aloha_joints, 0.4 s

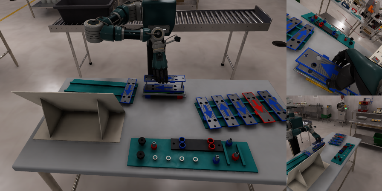R joints 92 27 -97 124 50 -82 102, 459 58 129, 0 14 -99, 100 4 0, 51, tips 15 12 124, 21 78 126, 4 78 126, -12 78 122, -27 74 110. Torso joints 705. Base. Camera 1315 31 751, -75 -8 -66, -8 100 -4
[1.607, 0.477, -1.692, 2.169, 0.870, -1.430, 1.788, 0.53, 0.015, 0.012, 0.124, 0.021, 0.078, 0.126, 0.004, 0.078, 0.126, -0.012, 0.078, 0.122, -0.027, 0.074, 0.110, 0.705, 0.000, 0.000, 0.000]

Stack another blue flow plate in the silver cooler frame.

[1.595, 0.475, -1.699, 2.168, 0.854, -1.428, 1.793, 0.38, 0.015, 0.033, 0.121, 0.021, 0.068, 0.124, 0.004, 0.071, 0.125, -0.013, 0.075, 0.122, -0.027, 0.074, 0.110, 0.705, 0.000, 0.000, 0.000]
